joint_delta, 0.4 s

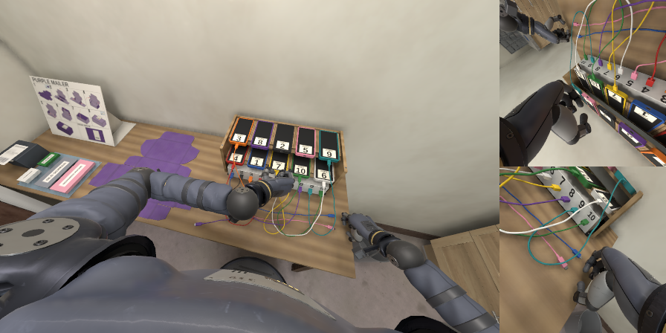R joints -22 56 -15 114 30 -33 18, 379 -307 13, 6 2 -100, 94 34 7, 10, tips 18 29 107, 18 65 108, 7 43 74, -10 40 66, -21 39 59. L joints 43 30 -82 133 -8 -75 -36, 440 3 226, 95 12 -27, 0 91 42, 5, tips 17 -32 107, 18 -62 108, 6 -43 75, -10 -40 66, -22 -39 59. Torso joints 791. Base. Head 14 55. Camera 120 17 691, 56 14 -82, 24 -97 0

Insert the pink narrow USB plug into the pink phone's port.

R452347585543330376612501t500500500i500500500m500500500r500500500l500500500 L500500500500500500500501t500500500i500499500m500500500r500500500l500500500 B500500500 E501500
